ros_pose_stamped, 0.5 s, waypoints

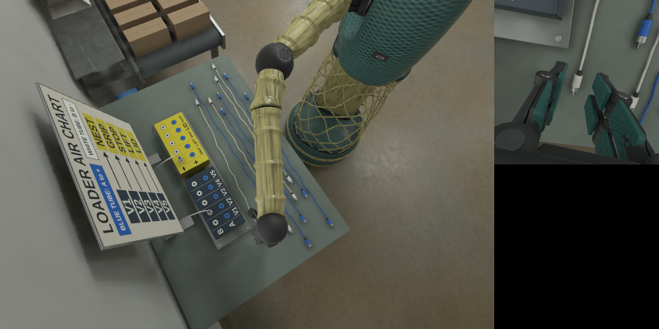R 1008 -114 891, -1 0 -100, -77 64 0, 34. Base. Camera 1116 -165 1809, -32 -12 -94, -45 89 4
pose: {position: {x: 1.0080, y: -0.1140, z: 0.8906}, orientation: {x: 0.426, y: -0.905, z: 0.000, w: 0.005}}
gripper: {position: 0.0340}
base: {forward: 0.0000, left: 0.0000, turn_left: 0.000}

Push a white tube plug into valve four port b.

pose: {position: {x: 1.0035, y: -0.1147, z: 0.8600}, orientation: {x: 0.430, y: -0.903, z: 0.005, w: 0.004}}
gripper: {position: 0.0239}
base: {forward: -0.0005, left: 0.0000, turn_left: 0.000}
